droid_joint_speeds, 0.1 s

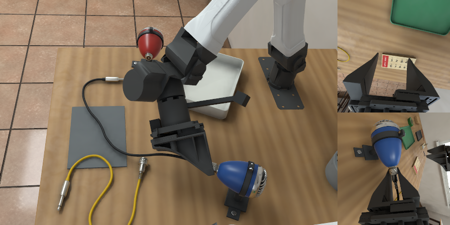R joints 27 23 114 15 33 52, 320 12 75, -15 86 -48, 26 51 82, 18. L joints 0 26 75 80 89 1, 398 294 112, -2 -2 -100, -2 100 -2, 75. Camera 493 394 663, -14 -66 -74, -99 11 9

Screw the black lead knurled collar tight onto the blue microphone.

[0.23, 0.45, -1.39, 2.26, 1.01, -0.07, 0.81, 0.00, 0.00, 0.00, 0.00, 0.00, 0.00, 0.00]
